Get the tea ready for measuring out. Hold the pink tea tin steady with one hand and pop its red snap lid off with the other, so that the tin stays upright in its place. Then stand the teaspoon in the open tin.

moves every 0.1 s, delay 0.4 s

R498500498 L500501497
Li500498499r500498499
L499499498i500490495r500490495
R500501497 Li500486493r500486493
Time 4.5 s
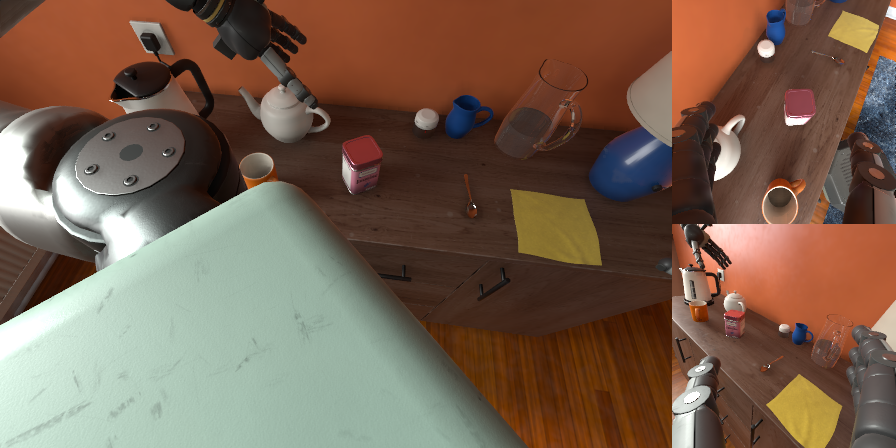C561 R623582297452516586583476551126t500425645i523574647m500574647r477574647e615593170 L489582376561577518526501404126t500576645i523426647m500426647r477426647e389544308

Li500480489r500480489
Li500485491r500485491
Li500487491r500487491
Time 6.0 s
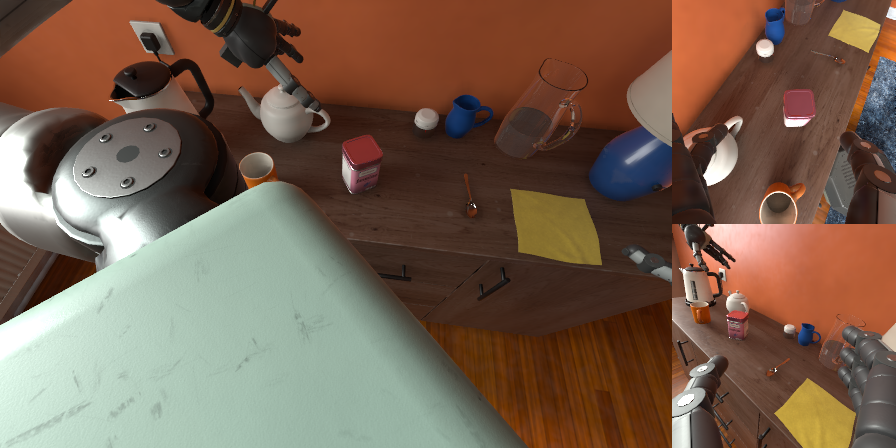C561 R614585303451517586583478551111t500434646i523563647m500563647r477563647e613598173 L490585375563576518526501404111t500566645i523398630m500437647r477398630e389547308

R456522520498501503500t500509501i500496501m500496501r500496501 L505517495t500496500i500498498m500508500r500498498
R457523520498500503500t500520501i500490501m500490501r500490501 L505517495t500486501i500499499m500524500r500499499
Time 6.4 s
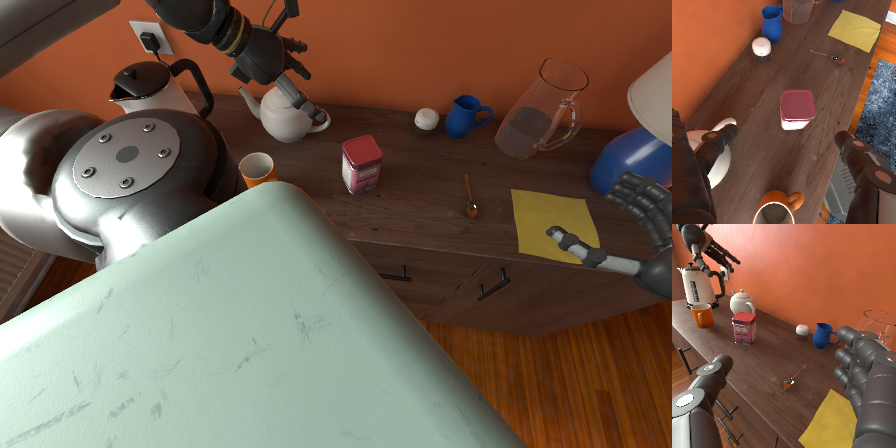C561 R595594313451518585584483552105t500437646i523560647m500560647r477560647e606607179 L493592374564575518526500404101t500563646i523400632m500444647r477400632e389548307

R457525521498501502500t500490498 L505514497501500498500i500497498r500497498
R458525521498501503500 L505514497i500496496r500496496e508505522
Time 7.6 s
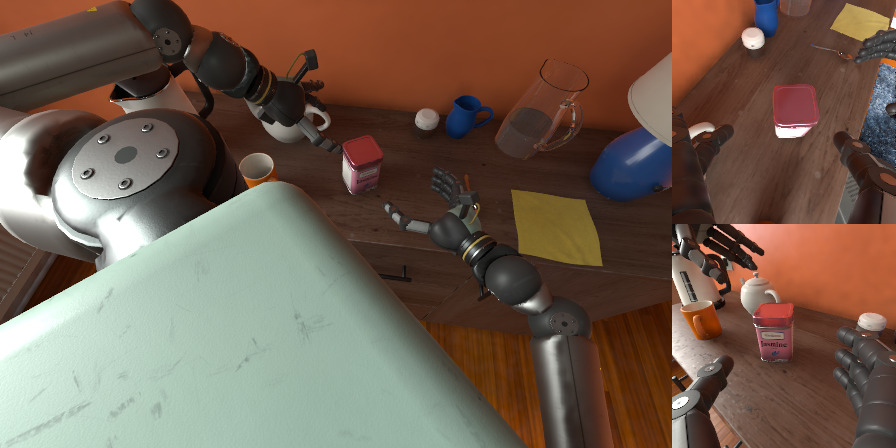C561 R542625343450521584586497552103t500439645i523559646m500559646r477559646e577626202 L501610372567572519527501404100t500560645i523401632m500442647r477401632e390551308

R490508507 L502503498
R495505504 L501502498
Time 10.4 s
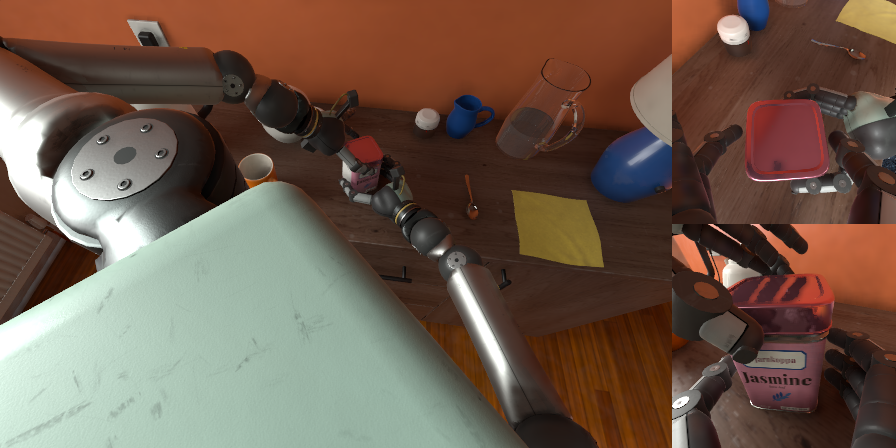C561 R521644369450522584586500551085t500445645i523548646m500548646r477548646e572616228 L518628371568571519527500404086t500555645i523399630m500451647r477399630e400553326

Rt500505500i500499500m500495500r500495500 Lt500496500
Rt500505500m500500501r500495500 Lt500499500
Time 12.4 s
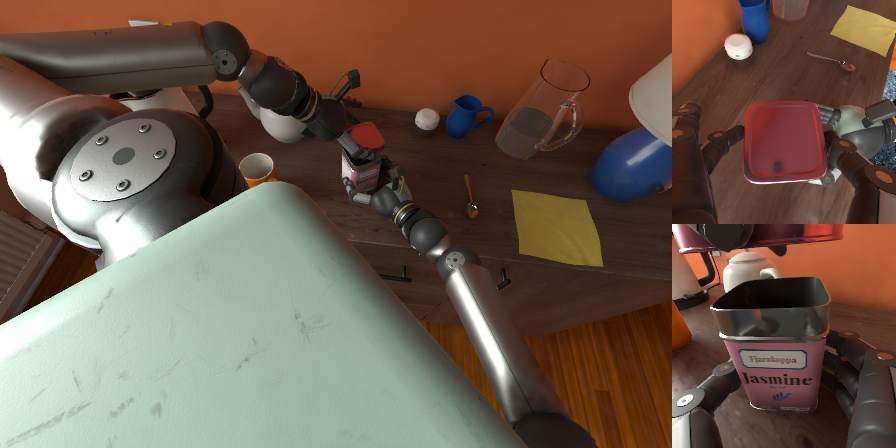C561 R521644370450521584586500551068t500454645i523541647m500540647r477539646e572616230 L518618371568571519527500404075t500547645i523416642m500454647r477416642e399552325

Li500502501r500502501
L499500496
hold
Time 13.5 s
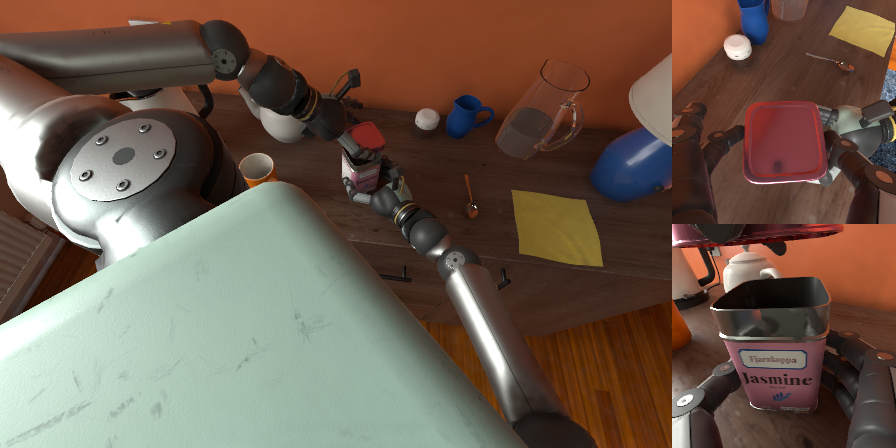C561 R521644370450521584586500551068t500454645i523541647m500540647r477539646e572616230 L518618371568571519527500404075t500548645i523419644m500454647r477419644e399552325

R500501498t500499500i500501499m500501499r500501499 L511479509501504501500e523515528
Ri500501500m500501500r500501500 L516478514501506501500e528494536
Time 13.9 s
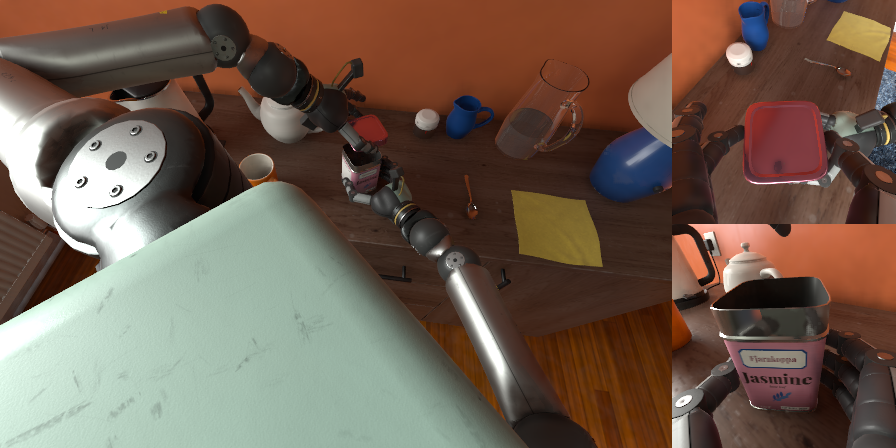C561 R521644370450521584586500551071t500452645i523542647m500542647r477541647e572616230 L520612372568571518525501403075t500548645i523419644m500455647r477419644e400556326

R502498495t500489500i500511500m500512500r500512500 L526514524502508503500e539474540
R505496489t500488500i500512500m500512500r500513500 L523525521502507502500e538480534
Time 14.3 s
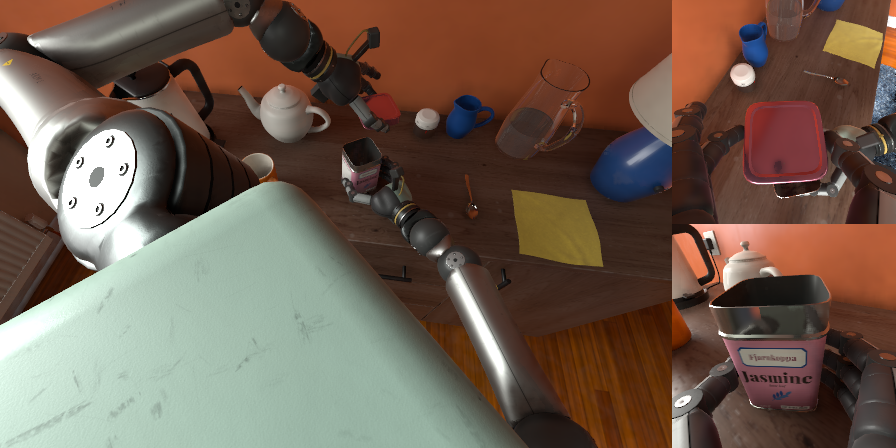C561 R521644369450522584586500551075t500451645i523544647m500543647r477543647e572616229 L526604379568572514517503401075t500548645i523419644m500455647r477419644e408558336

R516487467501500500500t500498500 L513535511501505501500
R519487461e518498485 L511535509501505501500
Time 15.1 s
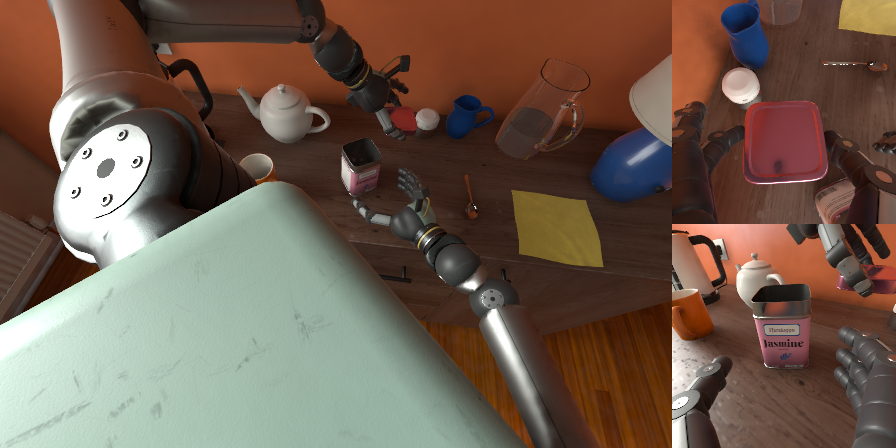C561 R530637350451523584586500551105t500437645i523561647m500561647r477561647e583620209 L541629395565576504498507400075t500548645i523419644m500455647r477419644e428548353

R517494455489500493500 L501519500
R516495457490499494500 L500517500
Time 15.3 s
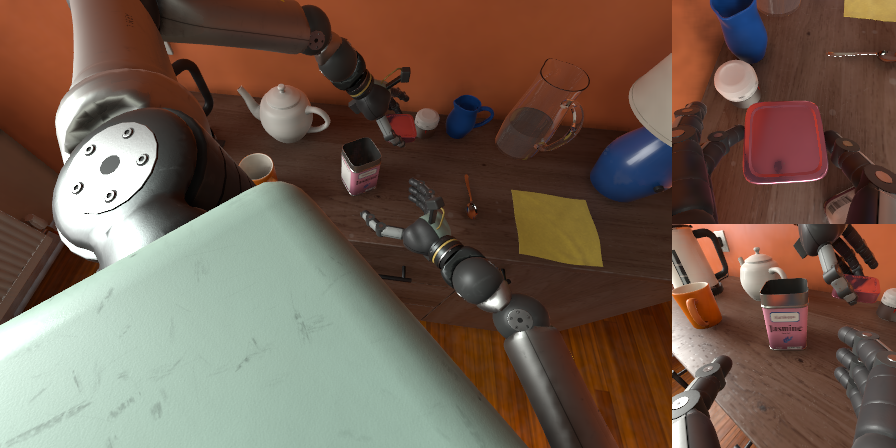C561 R535634340452530582586500550106t500437645i523561647m500561647r477561647e589619201 L543635396565576503496507400075t500548645i523419644m500455647r477419644e432548356

R513497463491499495500 L500514499
R512497467492500495500e518480511 L499512498
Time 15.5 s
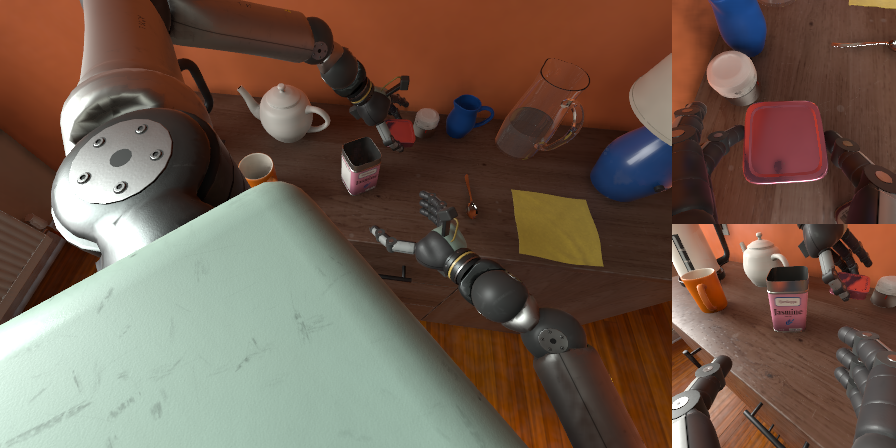C561 R539632330453539579586500551106t500437645i523561647m500561647r477561647e596616195 L543641397564577502494508401075t500548645i523419644m500455647r477419644e436549357

R510499471493500496500 L499510498
R509499476494500497500 L499507499t500470495i500501500m500544488r500501500
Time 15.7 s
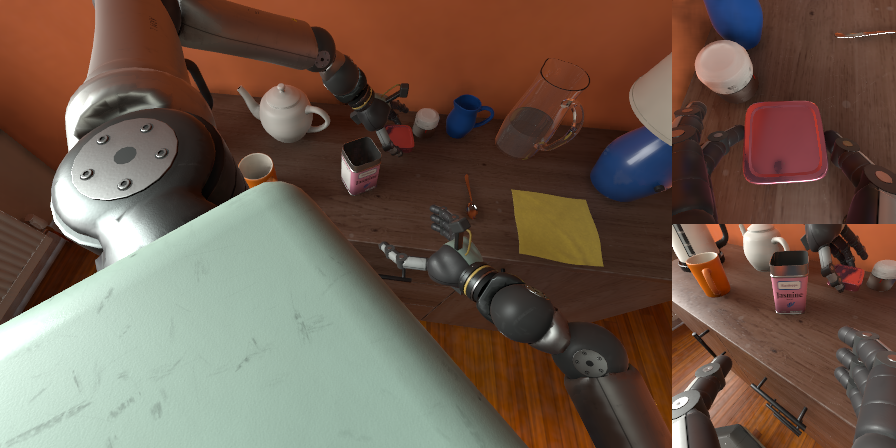C561 R542631320456548576586499550106t500437645i523561647m500561647r477561647e600612190 L544645398564577501492508401075t500548645i523419644m500455647r477419644e438550358

R507499481495500498500 L499505498t500485499m500523497
R505500486497499498500 L499501498t500501500i500499500m500500501r500499500
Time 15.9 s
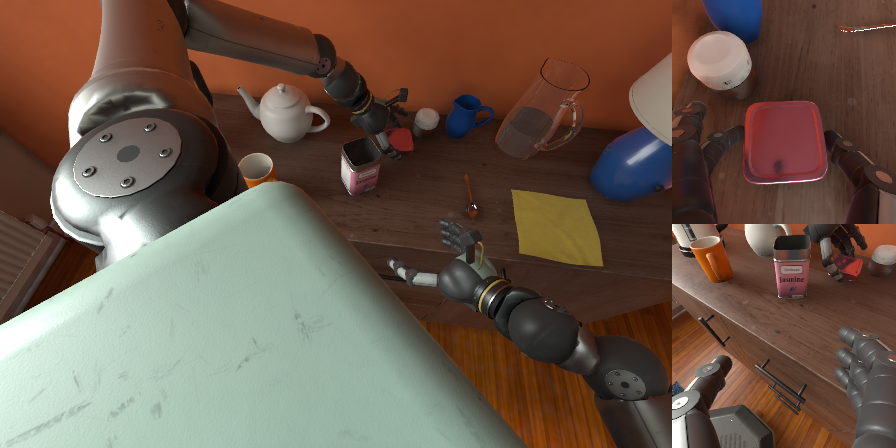C561 R545630312458555572586500551106t500437645i523561647m500561647r477561647e604609186 L544648398564577501492508401075t500548645i523419644m500455647r477419644e439551359

R503501491498499499500 Li500499500m500499500r500499500
Lt500501500
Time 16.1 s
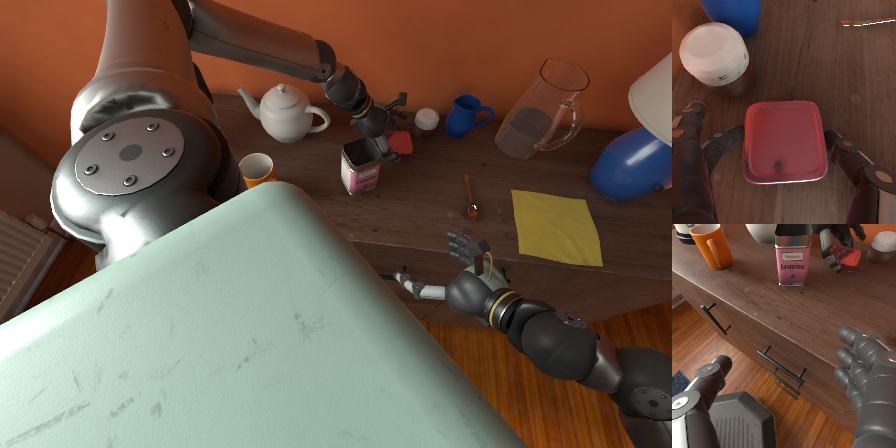C561 R547629306460560569586500551106t500437645i523561647m500561647r477561647e607606184 L544650399564577501492508401075t500548645i523419644m500455647r477419644e441551359

Lt500501501m500501500
R500502498 Lt500502501m500501500
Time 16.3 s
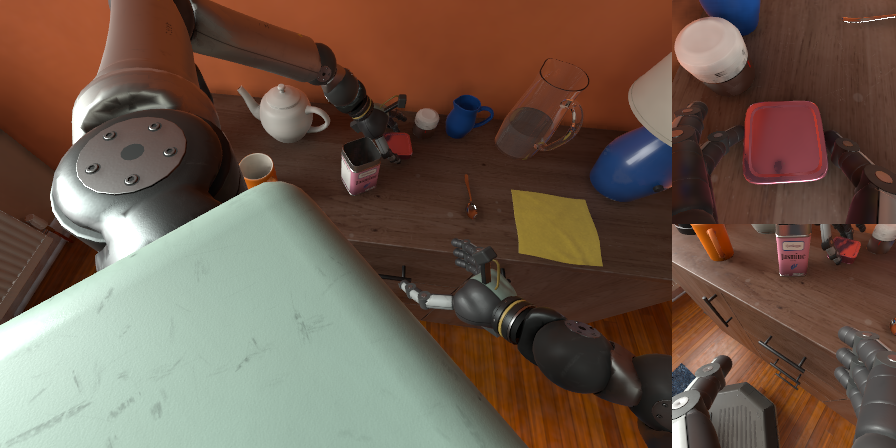C561 R549629302461563567586500550106t500437645i523561647m500561647r477561647e609603183 L544651399564577501492508401076t500548645i523420644m500454647r477420644e441552360

Lt500507501i500498498m500496500r500498498
Lt500516500i500489493m500487499r500489493
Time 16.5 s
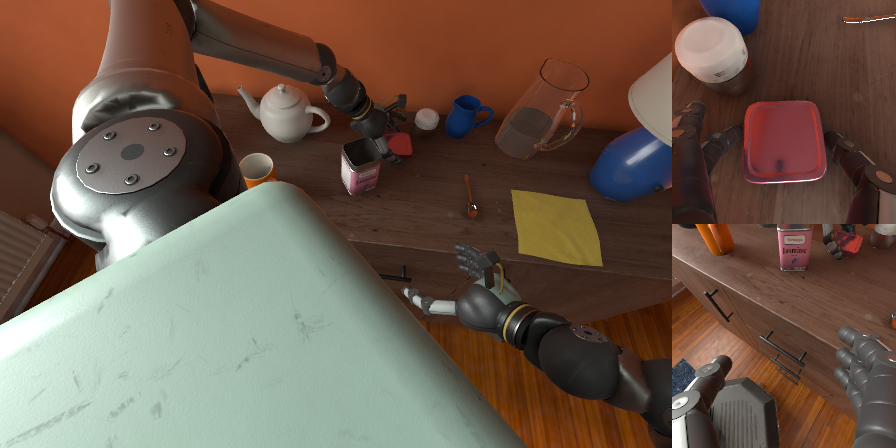C561 R550629300461564566586500551106t500437645i523561647m500561647r477561647e610602182 L544651399564577501493508401079t500548645i523418644m500452647r477418644e441552360

Lt500520499i500487492m500486499r500487492
Lt500521498i500487491m500492500r500487491
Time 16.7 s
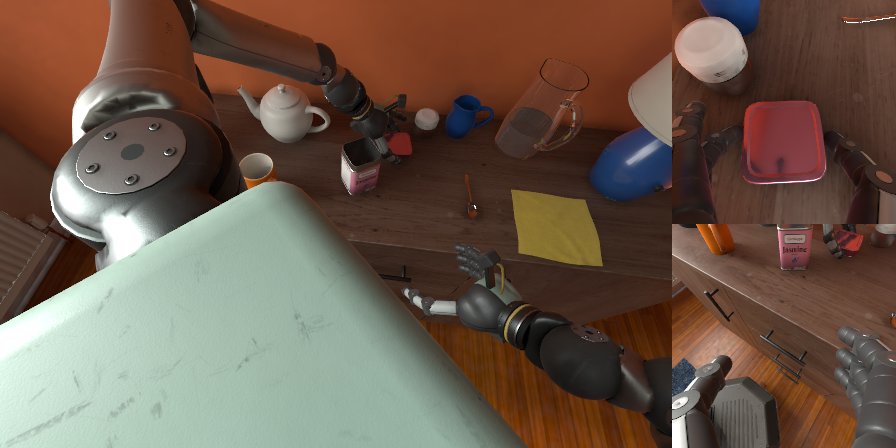C561 R550629300461564566586500551106t500437645i523561647m500561647r477561647e610602182 L544651399564577501493508401080t500549645i523419644m500451647r477419644e441552360

Lt500517497i500488491m500498500r500488491
Lt500512497i500491493r500491493
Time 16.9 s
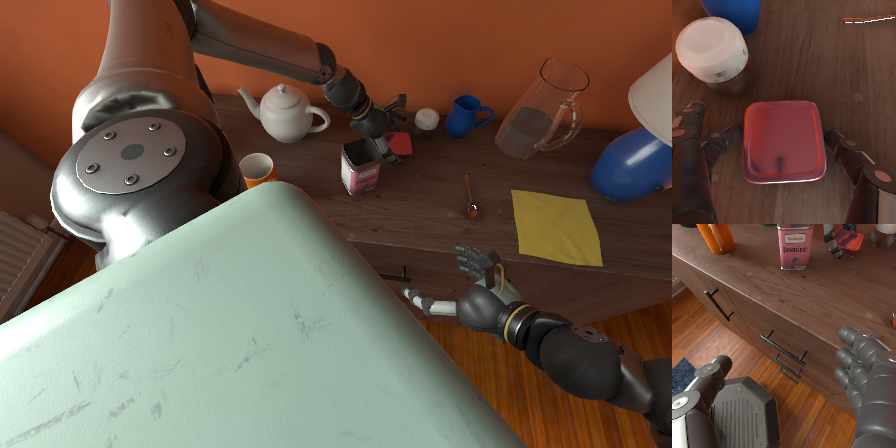C561 R550629300461564566586500551106t500437645i523561647m500561647r477561647e610602182 L544651399564577501493508401081t500550645i523419644m500451647r477419644e441552360

hold
Lt500502499i500497498r500497498
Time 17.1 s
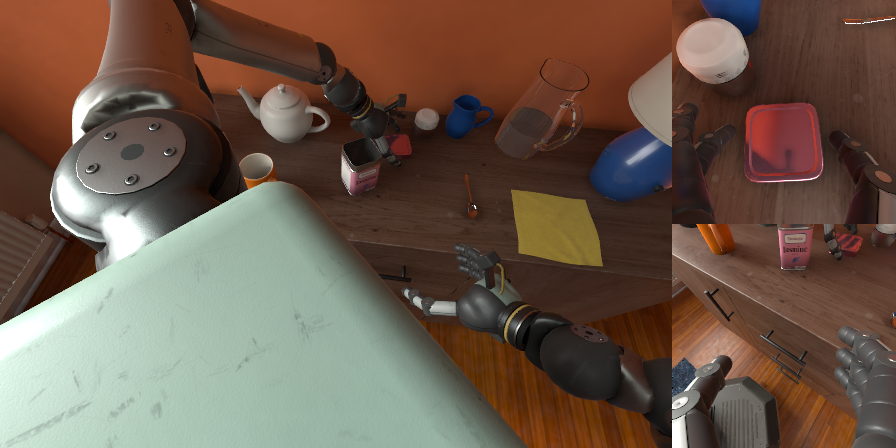C561 R550629300461564566586500551106t500437645i523561647m500561647r477561647e610602182 L544651399564576501493507401100t500559646i523411639m500441647r477411639e441552360

Lt500495501
Lt500492501
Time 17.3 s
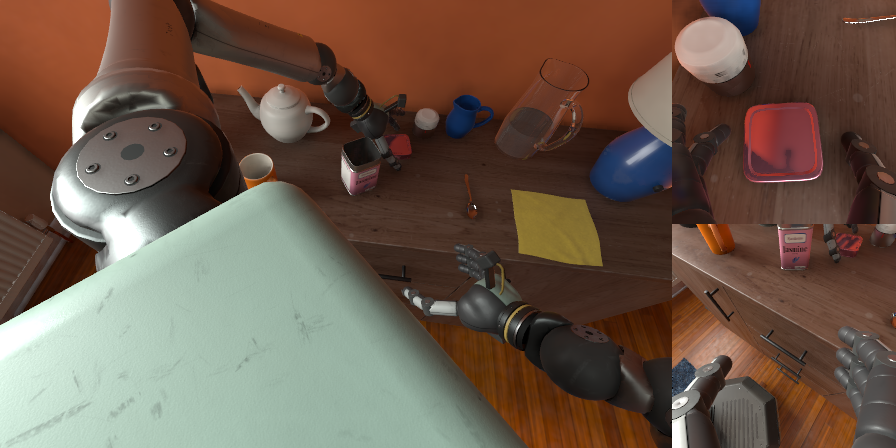C561 R550629300461564566586500551106t500437645i523561647m500561647r477561647e610602182 L544652399564577501493507401114t500571645i523404634m500439647r477404634e441552360

Lt500491502i500499499r500499499
Lt500492501
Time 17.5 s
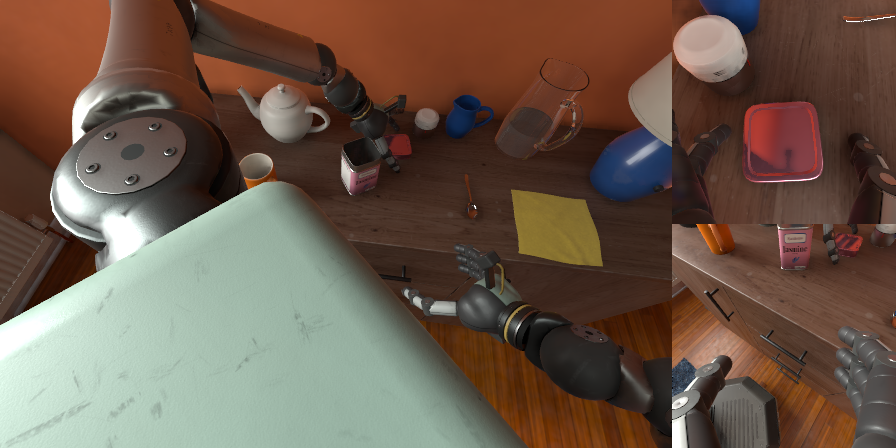C561 R550629300461564566586500551106t500437645i523561647m500561647r477561647e610602182 L544652399564577501493508401119t500575643i523399630m500439647r477399630e441552360

Lt500494501
R501503498 L499501500t500495501
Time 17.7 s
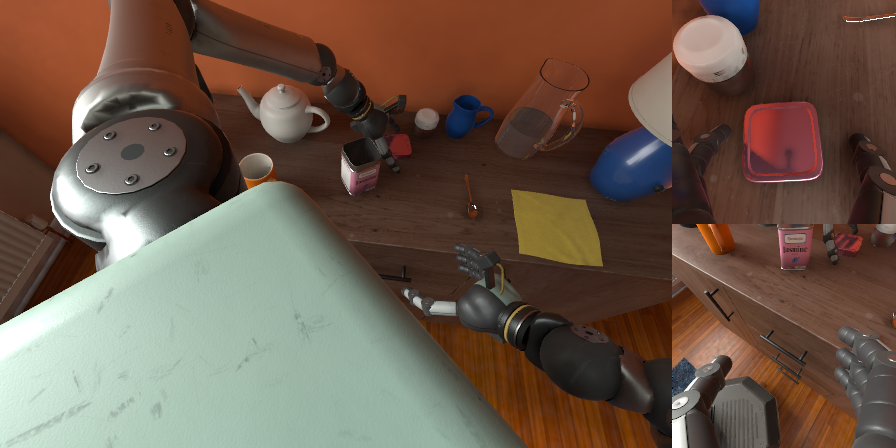C561 R550629300461564566586500551106t500437645i523561647m500561647r477561647e610602182 L544652398564577501492508401118t500575643i523398630m500439647r477398630e441552360

Lt500496501
hold
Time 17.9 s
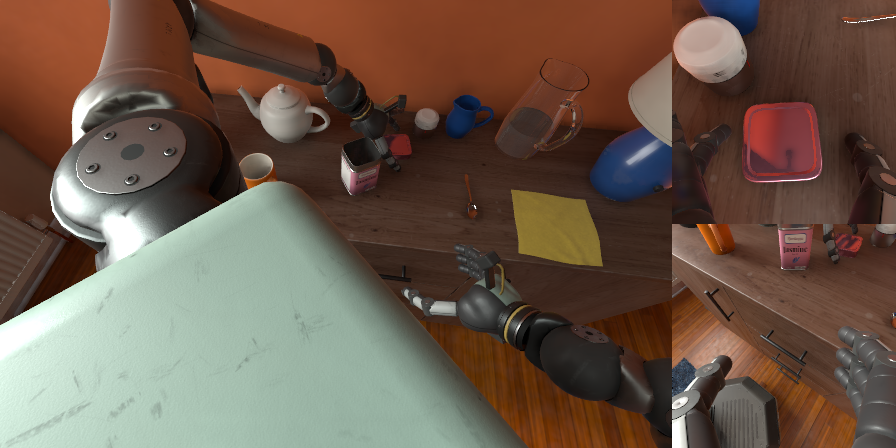C561 R550629300461564566586500551106t500437645i523561647m500561647r477561647e610602182 L544651398564577501492508401113t500570644i523399631m500439647r477399631e441552360

R500501498
Lt500497501
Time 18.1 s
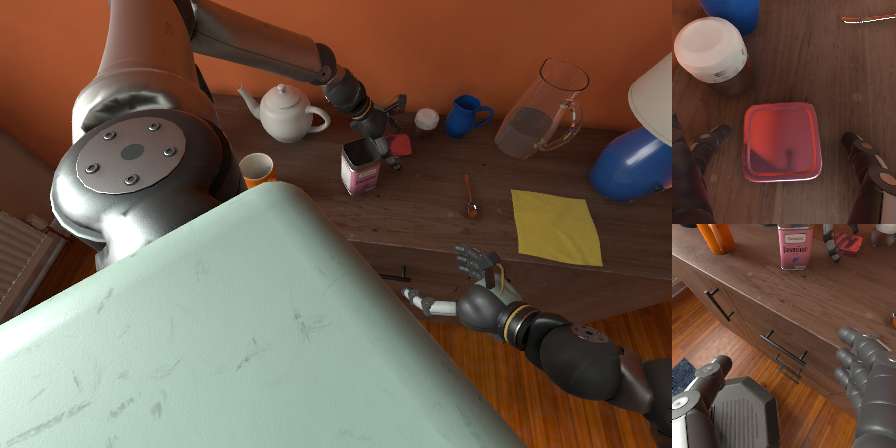C561 R550629300461564566586500551106t500437645i523561647m500561647r477561647e610602182 L544651399564577501493508401110t500567644i523399630m500439647r477399630e441552360

L499499498501500500500
L500490498
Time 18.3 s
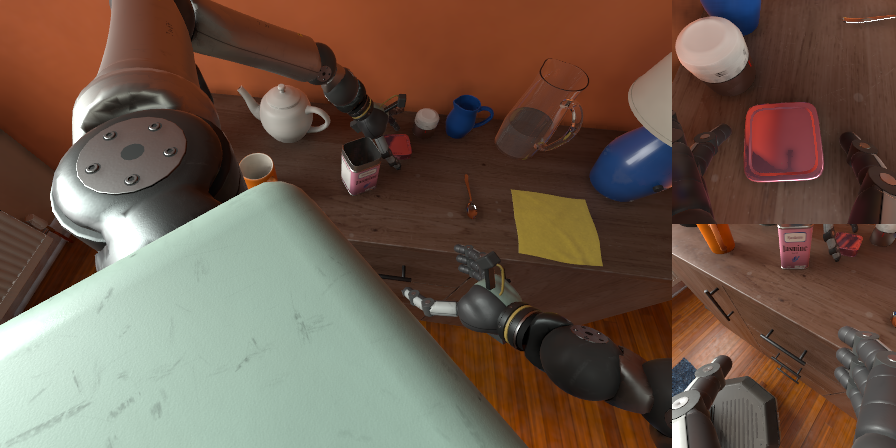C561 R550629300461564566586500551106t500437645i523561647m500561647r477561647e610602182 L544651399564577501493507401109t500566644i523399630m500439647r477399630e441552360

L501478497t500498501
L503466495502502501500t500501500
L505459494503504503500t500499500i500499499m500502500r500499499
L507455492506508505500t500495499m500505500
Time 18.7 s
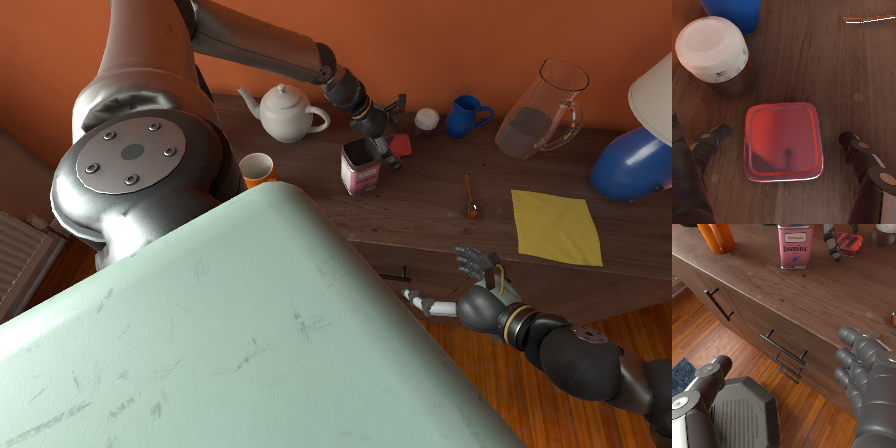C561 R550629300461564566586500551106t500437645i523561647m500561647r477561647e610602182 L544651399564577501492508401108t500565645i523399630m500439647r477399630e441552360

L510453491509512507500t500492499m500509500
L513455490509514508500t500490499m500511500
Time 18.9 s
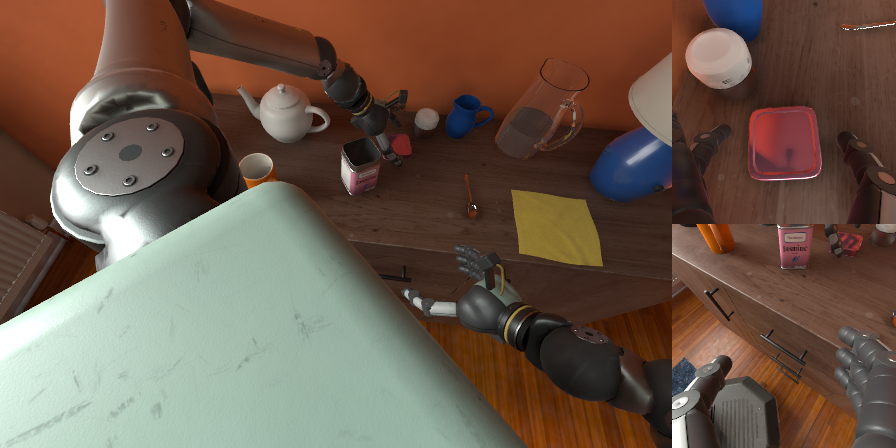C561 R550629300461564566586500551106t500437645i523561647m500561647r477561647e610602181 L544647399564576501492508401107t500564645i523399630m500439647r477399630e439551359

L515460489509514508500t500491500i500498498m500511500r500498498
L516464488509514508500t500493500m500511497
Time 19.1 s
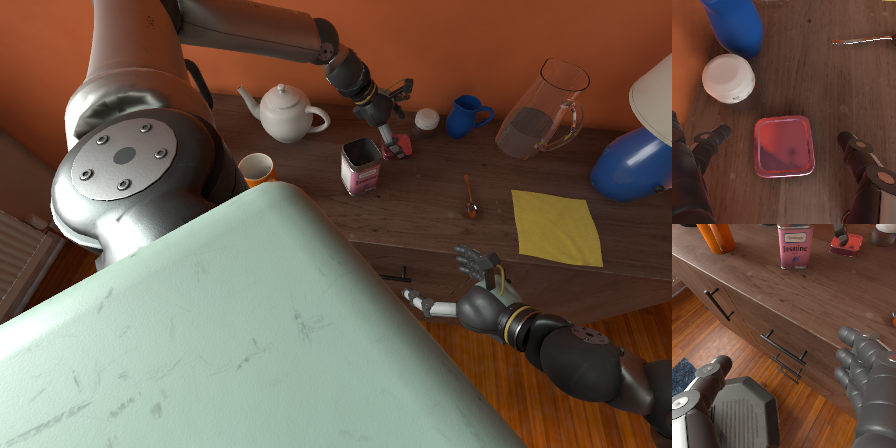C561 R550629299461564566586500551106t500437645i523561647m500561647r477561647e610602181 L545638398563578501489510401107t500564645i523399630m500439647r477399630e437549358

L516468488508515509500t500494500m500511492
L517472487508515509500t500493500m500512488e544478510
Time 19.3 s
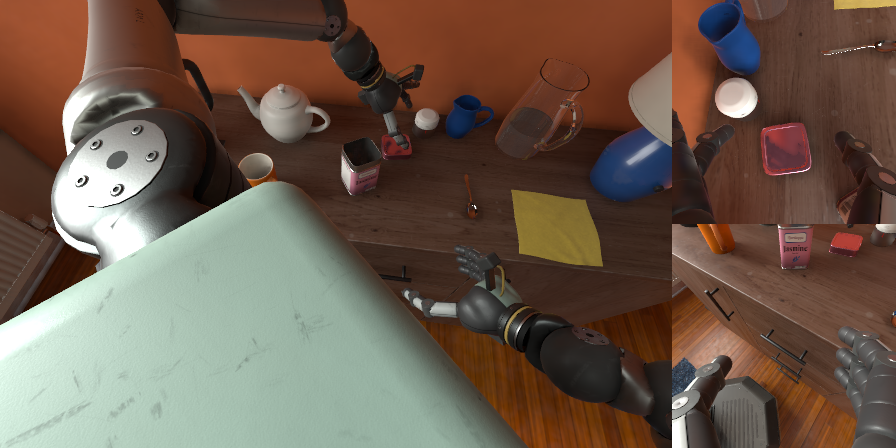C561 R550629299461564566586500551106t500437645i523561647m500561647r477561647e610602181 L547628397560580502480517403098t500560645i523399631m500444646r477399631e437547358

L518477486507515508500t500492497m500511487
L518481486507515508500t500491494m500510491
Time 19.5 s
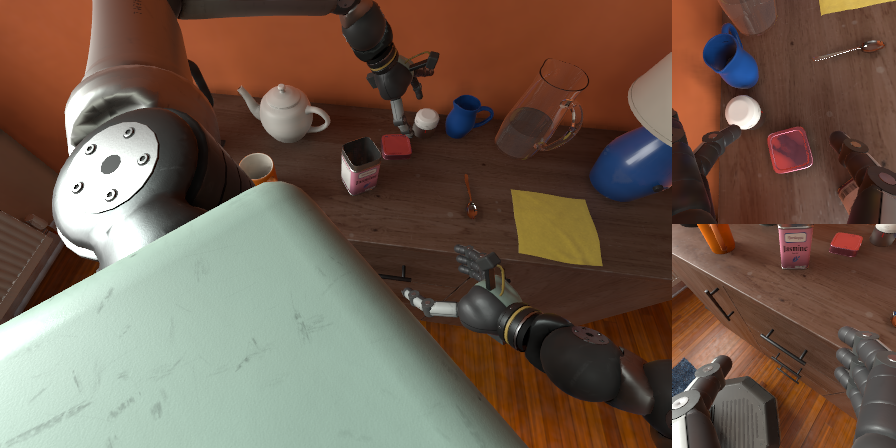C561 R550629300461564566586500551106t500437645i523561647m500561647r477561647e610602182 L550620395555583502470522407086t500555645i523399631m500451646r477399631e441544360

L518485485507515508500t500491491m500510496
L519489484506515508500t500491489m500510499
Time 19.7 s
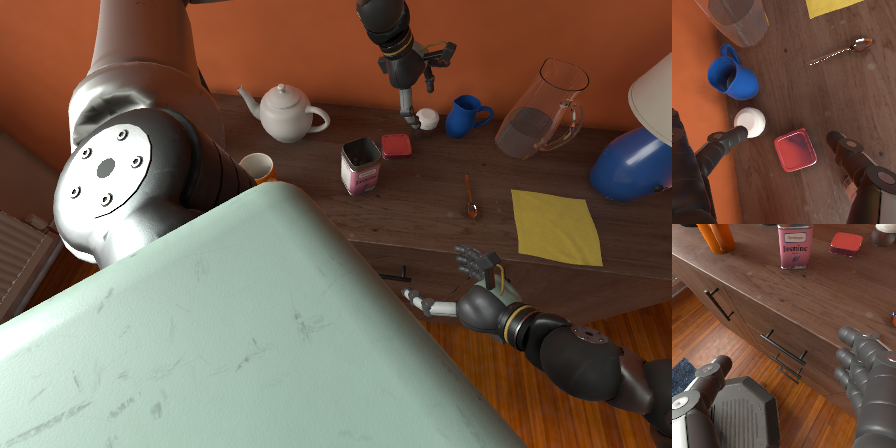C561 R550629300461564566586500551106t500437645i523561647m500561647r477561647e610602182 L553612393550586501458526413075t500552645i523400631m500458643r477400631e446540361

L520493485506515508500t500490489m500505500
L519499485505516508500t500491492m500505500
